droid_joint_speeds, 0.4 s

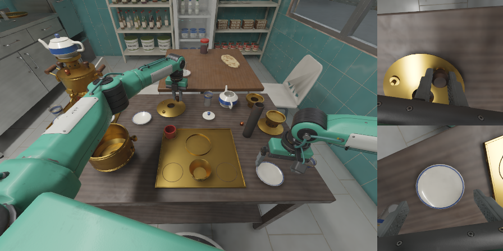R joints 104 49 -114 122 -90 74 -113, 478 -208 786, 1 0 -100, -8 100 0, 110. L joints 83 20 -86 39 84 -86 -159, 809 272 758, 0 1 -100, 4 -100 -1, 24. Torso joints 484. Base. Head 15 46. Camera 133 21 1276, 67 18 -72, 26 -96 0

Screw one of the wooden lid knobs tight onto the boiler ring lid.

[0.00, 0.00, 0.00, 0.00, 0.00, 0.00, 0.00, 0.00, 0.00, 0.01, 0.00, 0.02, 0.00, 0.00, 0.00, 0.64, 0.000, 0.000, 0.000, 0.000, 0.00, 0.00]
